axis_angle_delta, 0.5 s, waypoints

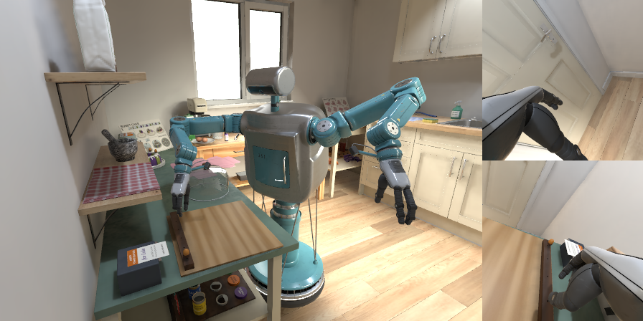R 612 -83 112, 0 0 -100, 88 48 0, 18, tips 15 23 124, 16 70 126, 6 44 74. L 350 531 210, 0 0 -100, -73 -68 0, 96, tips 15 12 123, 21 -106 124, 4 -106 125. Base. Camera 1088 620 556, -72 -62 -30, -65 76 -2

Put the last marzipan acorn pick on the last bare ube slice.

right position: 0.0 0.0 0.0; gripper: 1.8; thumb: 0.0 0.0 0.0; index: 0.0 0.1 0.0; middle: 0.0 0.0 0.0
left position: 0.0 0.0 0.1; rotation: 0.09 -0.35 -0.93 0.8
base: 3.7 7.9 0.0
